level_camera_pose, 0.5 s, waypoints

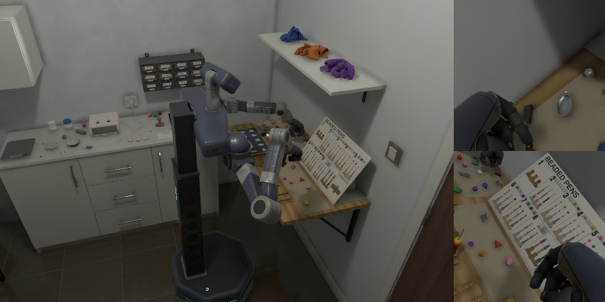R 278 939 1255, 0 100 0, 69 0 72, 12, tips 18 28 106, 17 66 108, 6 43 74, -10 40 66, -21 39 60. L 435 1153 1824, 1 100 0, -97 1 -24, 1, tips 18 -35 106, 19 -57 108, 6 -45 63, -10 -42 56, -22 -42 51. Base. Camera 2062, 0 57 82, 100 0 0
R569735564500600500569500572012t500500500i500500500m500500500r500500500l500500500 L609788706501600500403501476001t500500500i500500500m500500500r500500500l500500500 B500500500

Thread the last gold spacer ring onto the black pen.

R570735564500600500569500572012i500499500m500500499 L597780679499600499401499484000t500496498i501505497m500501500l501501501
